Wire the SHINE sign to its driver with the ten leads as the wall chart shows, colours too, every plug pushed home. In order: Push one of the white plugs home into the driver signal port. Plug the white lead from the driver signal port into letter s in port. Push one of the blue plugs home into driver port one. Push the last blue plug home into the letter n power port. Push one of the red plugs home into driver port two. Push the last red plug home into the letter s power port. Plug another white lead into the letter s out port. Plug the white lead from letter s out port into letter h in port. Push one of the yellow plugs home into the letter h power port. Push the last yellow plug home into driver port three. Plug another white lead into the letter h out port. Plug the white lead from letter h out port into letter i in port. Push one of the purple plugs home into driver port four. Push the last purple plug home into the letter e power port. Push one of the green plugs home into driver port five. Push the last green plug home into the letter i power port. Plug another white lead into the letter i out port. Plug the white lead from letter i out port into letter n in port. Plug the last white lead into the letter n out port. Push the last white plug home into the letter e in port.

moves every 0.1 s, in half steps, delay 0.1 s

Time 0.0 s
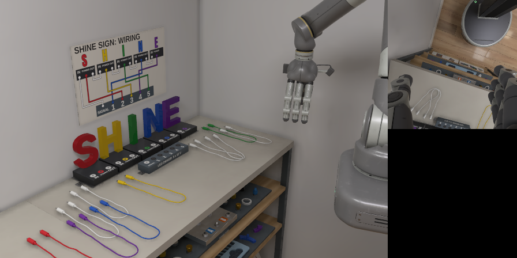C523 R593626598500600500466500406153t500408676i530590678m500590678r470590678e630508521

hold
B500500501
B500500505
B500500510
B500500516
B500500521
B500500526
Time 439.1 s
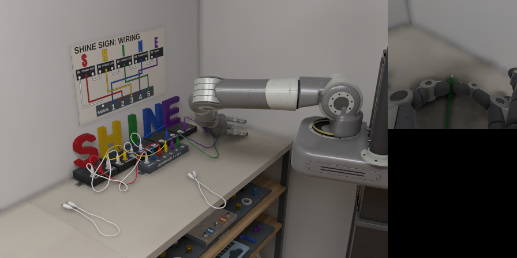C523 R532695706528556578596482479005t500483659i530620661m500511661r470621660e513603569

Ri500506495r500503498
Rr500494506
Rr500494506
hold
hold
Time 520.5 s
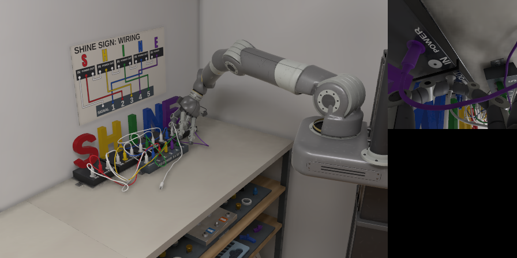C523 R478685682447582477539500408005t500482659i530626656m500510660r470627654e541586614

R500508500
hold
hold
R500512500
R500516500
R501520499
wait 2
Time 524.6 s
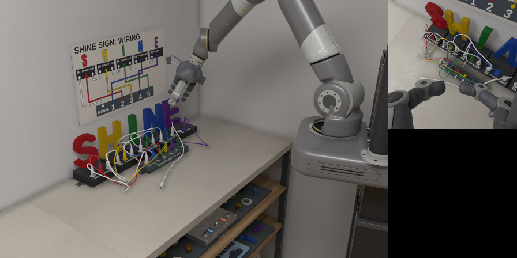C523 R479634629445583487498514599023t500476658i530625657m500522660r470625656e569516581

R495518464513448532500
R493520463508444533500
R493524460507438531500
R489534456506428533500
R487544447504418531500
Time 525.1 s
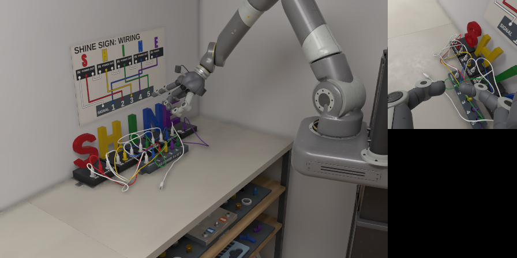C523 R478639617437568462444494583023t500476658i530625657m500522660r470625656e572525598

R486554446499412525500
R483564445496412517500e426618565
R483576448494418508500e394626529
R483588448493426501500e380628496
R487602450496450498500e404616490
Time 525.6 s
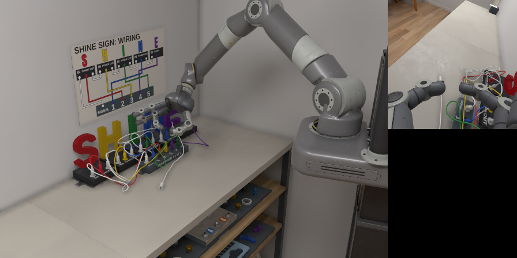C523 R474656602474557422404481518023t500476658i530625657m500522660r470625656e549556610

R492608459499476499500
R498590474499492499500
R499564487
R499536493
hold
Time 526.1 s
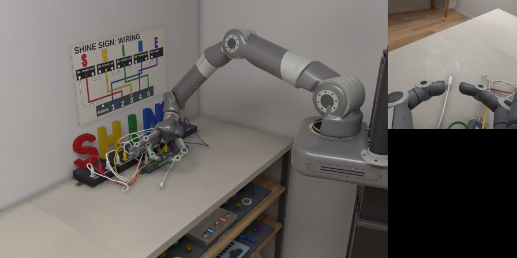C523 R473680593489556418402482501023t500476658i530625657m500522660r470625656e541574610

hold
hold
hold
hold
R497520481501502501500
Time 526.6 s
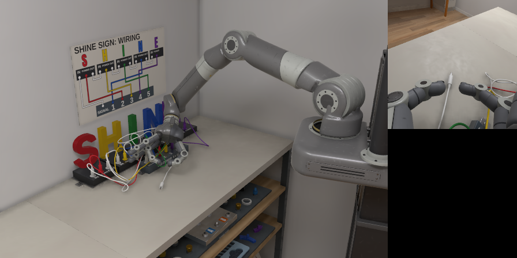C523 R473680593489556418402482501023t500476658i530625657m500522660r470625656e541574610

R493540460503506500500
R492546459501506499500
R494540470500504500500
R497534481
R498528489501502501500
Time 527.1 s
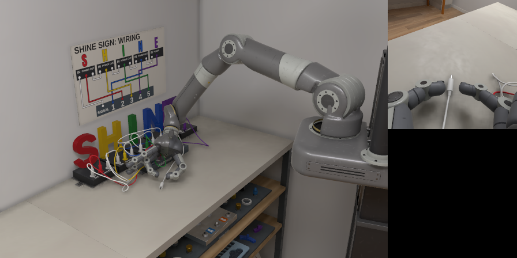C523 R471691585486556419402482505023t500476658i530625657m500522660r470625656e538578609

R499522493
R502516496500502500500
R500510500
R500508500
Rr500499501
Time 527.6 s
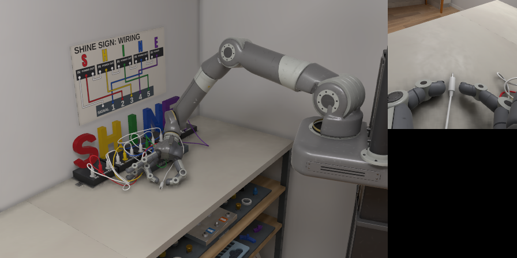C523 R471694584484557419402482506023t500476657i530625657m500522660r470625656e538580609

hold
Rt500500501
hold
Rt500504501m500496500
Rt500505500m500495500
Rt500505500m500495500
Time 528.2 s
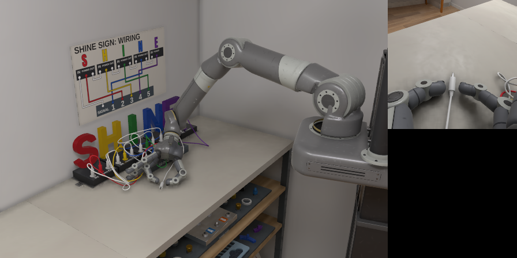C523 R471694584485557419402483506019t500478658i530625657m500519660r470625657e538580609

Rt500504500m500495500
Rt500504500m500495500
Rt500504500m500495500
Rt500504500m500495500
Rt500505500m500495500
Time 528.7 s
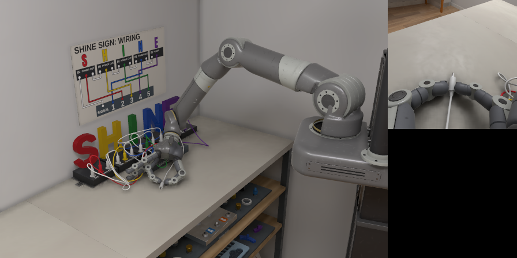C523 R471695584485557419402482506007t500482658i530625657m500512660r470625657e538580609

Rm500495500
Rt500504497i500499501m500493496r500499501
Rt500514491i500496503m500478485r500495504
Rt500522484i500493506m500466472r500493506
Rt500525482i500493506m500463468r500493506
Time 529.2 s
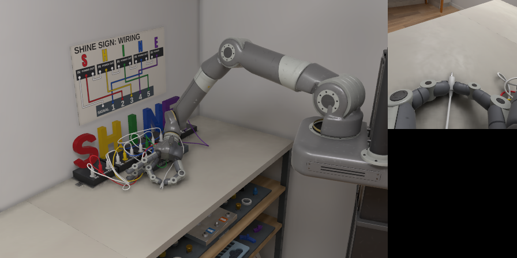C523 R471695584484557419402482506005t500483659i530621660m500511661r470621660e538580609

Ri500492506r500492506
Ri500492506m500462468r500492506
Rt500525481i500492506r500492506
Rt500526481i500492505m500462467r500492506
Ri500509493r500508493
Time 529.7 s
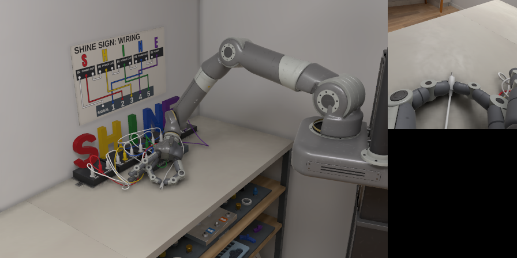C523 R471694584484557419402481506005t500483659i530610669m500511661r470616665e538580609

Ri500516487r500511491
hold
hold
hold
hold
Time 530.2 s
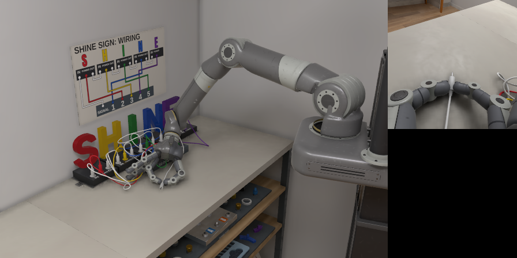C523 R471695584484557419402482506005t500484659i530626656m500511662r470626656e538580609

Ri500501499
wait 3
R506476497
R514444495
R521408500506504500500e537402499
R527394505510506499500e547384492
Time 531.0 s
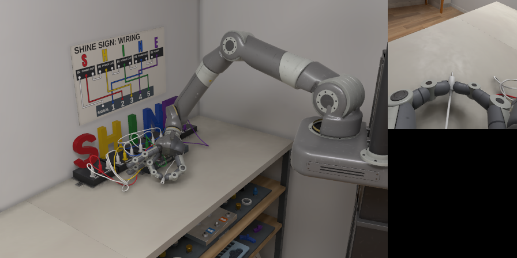C523 R474683583483558421402481507004t500484659i530626655m500511662r470626656e542568609

R520426507507504499500e532422490
R507474502
hold
hold
hold
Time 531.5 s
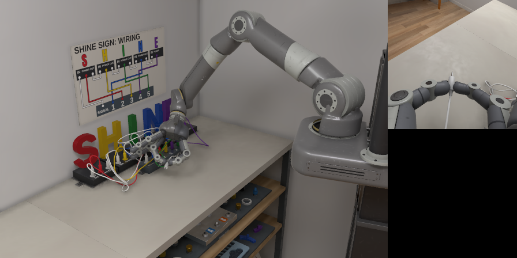C523 R476674584482561423402482508004t500484659i530626655m500511662r470626656e546557608

R512464510513512496500e534444493
R522428524527522494500e572390483
R530412533533528492500e583378470
R528420540533536486500e579388453
R523426546535544482500e571396435
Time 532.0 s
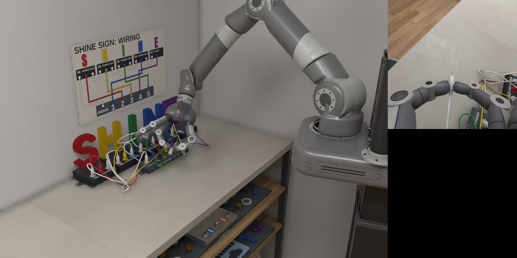C523 R481658592472578444405485526004t500484659i530626655m500511662r470626656e563533601

R525434551534548477500e549410420
R524444554528554472500
R517452555526558469500
R513460556521560464500
R512466557516562461500
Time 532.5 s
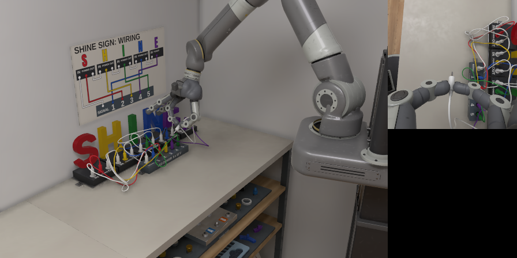C523 R487643608476595482428495569004t500484659i530626655m500511662r470626656e568515578

R510472561510566458500
R510476567505572455500
R510482570499578452500
R508488571495582453500
R505492571489582456500
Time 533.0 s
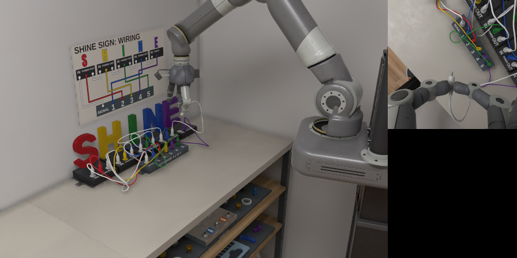C523 R491637626508599489493512599004t500484659i530626655m500511662r470626656e552524576

R507496570486582458500
R508502568483584464500
R508506566482586468500
R510510564480588472500
R510512561480590475500
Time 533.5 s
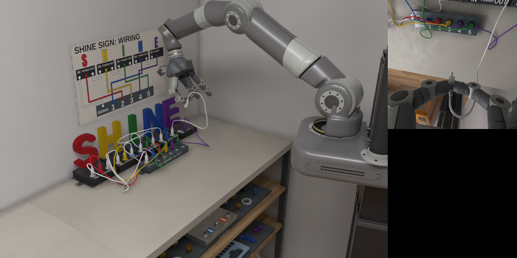C523 R493636644520590461571515569004t500484659i530626655m500511662r470626656e540551596

R509514560480590481500
R509518560482592486500
R507522558485592489500
R504524558488592490500
R502528558490594492500
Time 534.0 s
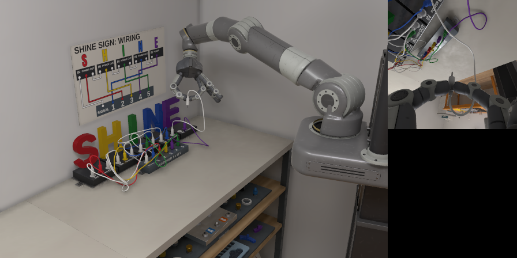C523 R495640660488582443599506488004t500484659i530626655m500511662r470626656e547566613

R500532559494594497500
R500536559499594499500
R494544559501594499500
R490558563503586497500
R486574567504564499500
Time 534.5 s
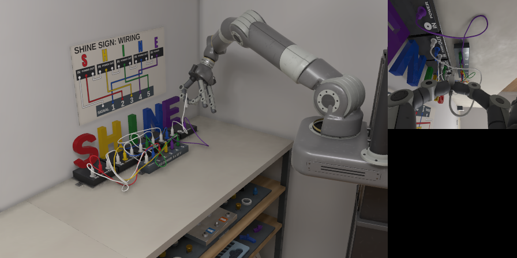C523 R493651678450581469555502416004t500484659i530626655m500511662r470626656e545560608

R477590567503538500500
R470604562503516500500
R469602550
R475580529
R484550512
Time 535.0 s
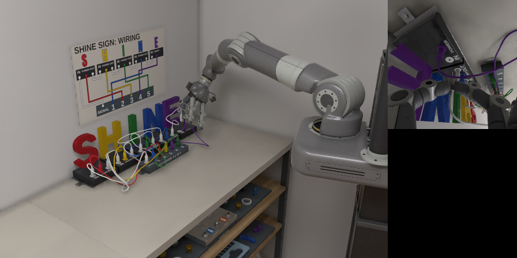C523 R487675693446582479540503408004t500484659i530626655m500511662r470626656e546583618

R491524502
hold
hold
hold
R499500499
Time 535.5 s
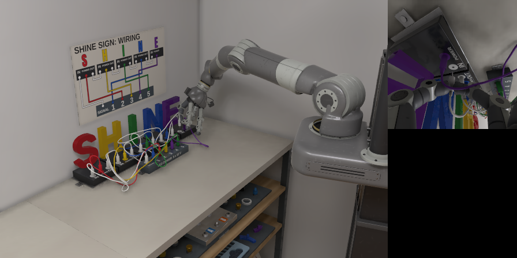C523 R485678693446582480540504408004t500484659i530626655m500511662r470626656e547586618

hold
R500502500500502500500
R499506499499502499500
R500512497
R500514497499500499500
R500510500
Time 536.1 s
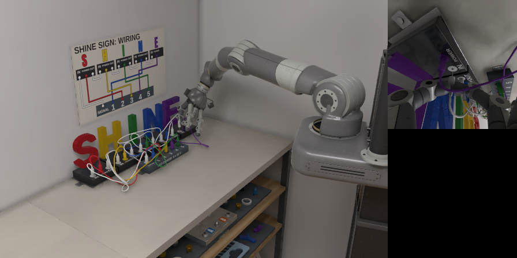C523 R485680693446582480539503408004t500484659i530626655m500511662r470626656e546587618

R500510500
R500512500
R500510500
R500510500
R501512499
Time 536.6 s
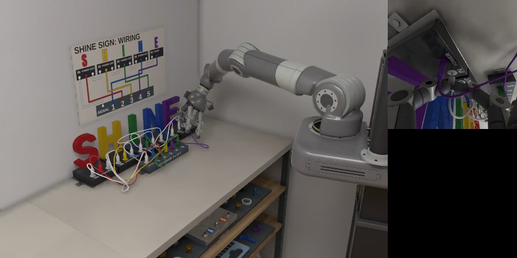C523 R485683693446582479539503408004t500484659i530626655m500511662r470626656e547589619

R503514500
R501518501
R500518500
R501520499
R501524499
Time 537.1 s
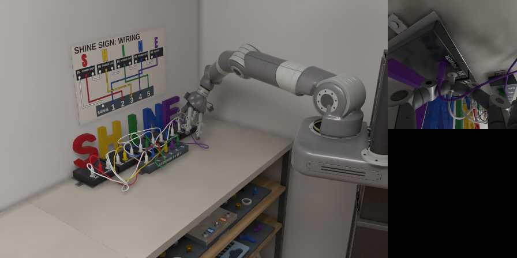C523 R485684693446582480539503408005t500484659i530626655m500511661r470626656e547590619

R501524499499500499500
R501522499
R501520499
R501518499
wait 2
R501514499t500496499i500498501m500499496r500499501
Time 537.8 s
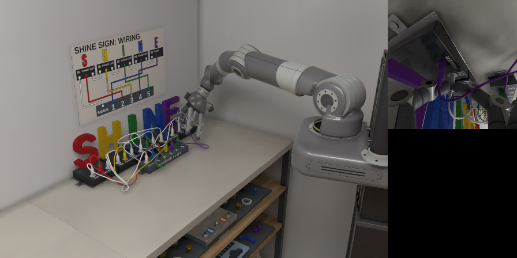C523 R485684693445581480539503408005t500484659i530626655m500511661r470626656e547591619

R501512499t500493499m500511498
R500508500t500493498i500499501m500513498
R499496499m500513501
R500492497t500499499m500503501
R499494499502500496500t500501500m500498501
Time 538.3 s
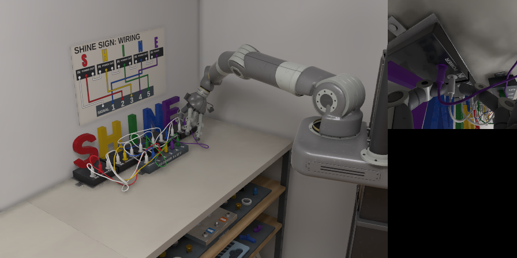C523 R485685693446582479539502408023t500477657i530625657m500523659r470625657e547590619

R496490498507500478500
R493480498513500461500
R487474495518500451500
R489476497519500453500
R493484498513500469500
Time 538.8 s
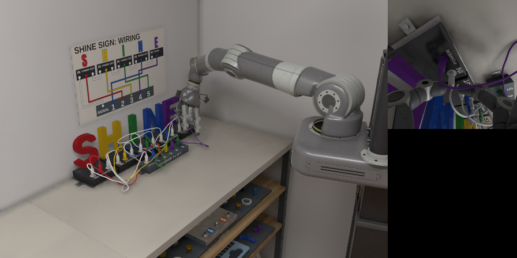C523 R484681692472595488539500408019t500478658i530625657m500520660r470625657e540589613

hold
hold
hold
Rt500503500m500496500
R500502500t500504500m500495500
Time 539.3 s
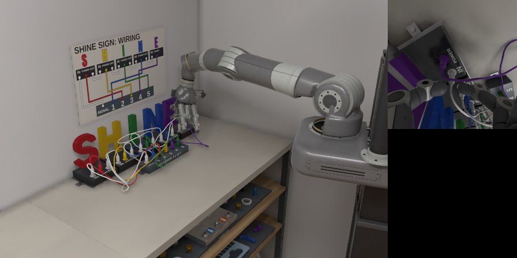C523 R484679692481598492539500408017t500479658i530625657m500519660r470625657e537590610

Rt500504500
Rt500504500m500495500
R500504500t500503500m500495500
R500508500t500503500m500495500
R500512500t500504500m500495500
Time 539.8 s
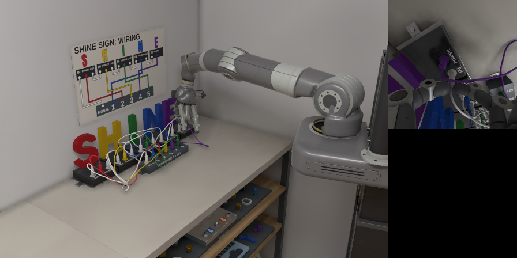C523 R484681693481598492539500408005t500484658i530625657m500512660r470625657e537591610

R500514500t500504500m500495500
R500518500t500502499i500499501m500495498r500499501
R500526500t500502498i500497503r500498502
R501532499i500496504r500497503
R500534497t500503499i500495504
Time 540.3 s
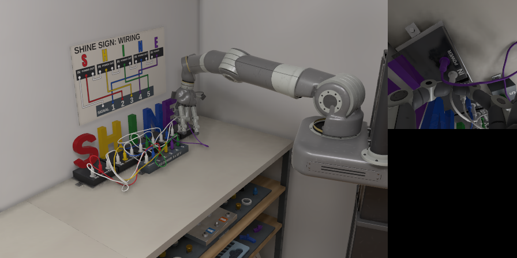C523 R484682693480598493539501408004t500484656i530623659m500511658r470624658e538592611

Ri500498501r500498502
hold
R499518499i500499501
R499514499
hold
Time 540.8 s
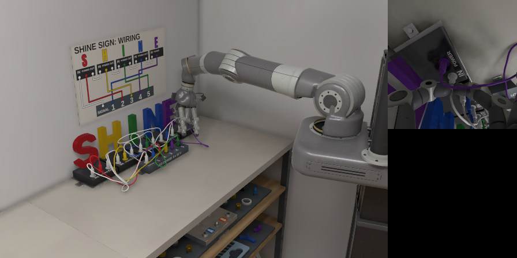C523 R484683693481598493539501408003t500485656i530620661m500511658r470621660e538592611

hold
R500512497t500502500r500499500
R500510497t500498501i500501499m500501501r500500499
R499506499t500489503i500504496m500511502r500503497
R499504499t500484503i500506495m500518502r500507494
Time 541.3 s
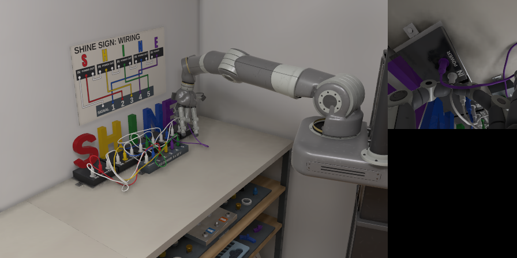C523 R484683693481598492539501408006t500483657i530619661m500512658r470617663e538592611

Rt500485502m500519502
R500494500t500489501r500505496
R503468503t500491500m500505500r500502498
R507438505t500492500m500501500r500501499
R518410499t500497499
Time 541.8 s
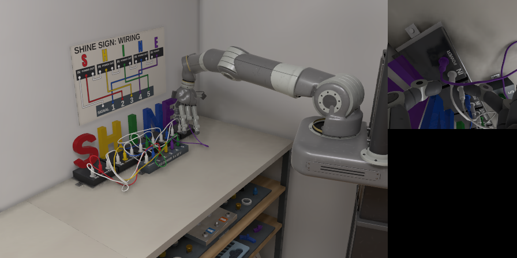C523 R485679693480598493539501408039t500468659i530625657m500530660r470624658e537590610

R526388496t500500499
R538384485
R546390477t500502500e493414463
R558398466
R567412455
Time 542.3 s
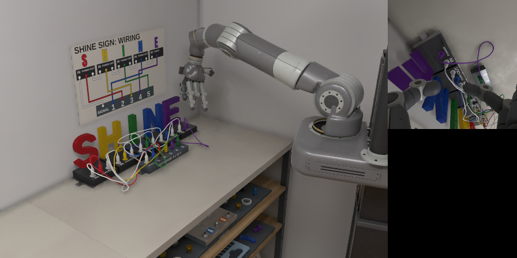C523 R496648688480598493539501408040t500467658i530625657m500530660r470625657e535563599

R579430441
R585452436
R572474445
R550490460
R526498479
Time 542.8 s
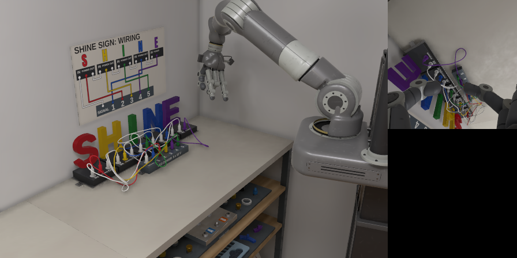C523 R515636674480598493539502408039t500468658i530625657m500530660r470625657e538542584

hold
hold
hold
hold
hold
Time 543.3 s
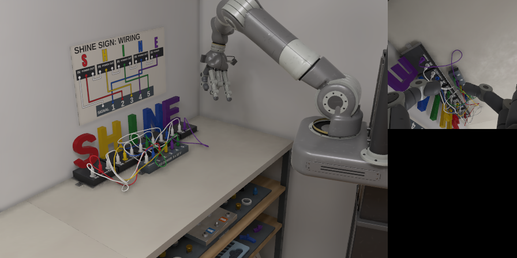C523 R516636673481598492539500408039t500468658i530625657m500530660r470625657e538542584

hold
hold
hold
hold
hold
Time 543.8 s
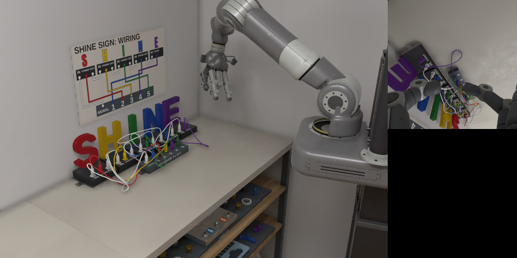C523 R516636673481598492539500408039t500468658i530625657m500530660r470625657e538542584

hold
hold
hold
hold
hold
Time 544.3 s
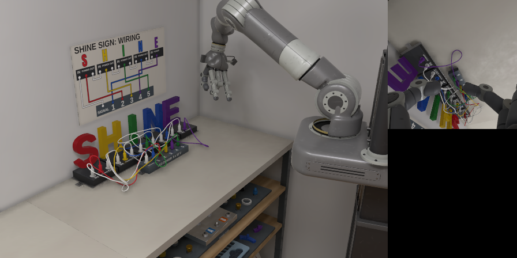C523 R516636673481598492539500408039t500468658i530625657m500530660r470625657e538542584

done
